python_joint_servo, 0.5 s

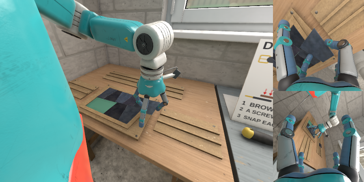R joints 19 27 -18 101 117 -85 2, 335 -90 206, -35 93 -7, 89 36 27, 126, tips 0 -73 123, 72 0 123, 0 72 123, -72 0 123. L joints 41 61 -64 130 -125 87 16, 326 263 63, 9 5 -99, 51 -86 0, 45, tips 0 28 123, 83 0 118, 0 -30 123, -82 0 119. Torso joints 467. Base. Head 54 34. Camera 128 72 312, 49 67 -57, 81 -59 0
right.servo_j([0.333, 0.467, -0.317, 1.755, 2.034, -1.477, 0.032])
right.gripper.move(0.126)
right.move_thumb(0.000, -0.073, 0.123)
right.move_index(0.072, 0.000, 0.123)
right.move_middle(0.000, 0.072, 0.123)
right.move_ring(-0.072, 0.000, 0.123)
left.servo_j([0.721, 1.064, -1.110, 2.268, -2.183, 1.523, 0.275])
left.gripper.move(0.045)
left.move_thumb(0.000, 0.028, 0.123)
left.move_index(0.083, 0.000, 0.118)
left.move_middle(0.000, -0.030, 0.123)
left.move_ring(-0.082, 0.000, 0.119)
torso.move(0.467)
base.move(0.000, 0.000, 0.000)
head.move(0.940, 0.601)

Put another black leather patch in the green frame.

left.servo_j([0.441, 1.570, -1.056, 2.391, -2.046, 1.119, -0.042])
left.gripper.move(0.031)
left.move_thumb(0.000, 0.022, 0.122)
left.move_index(0.082, 0.000, 0.118)
left.move_middle(0.000, -0.021, 0.120)
left.move_ring(-0.081, 0.000, 0.119)
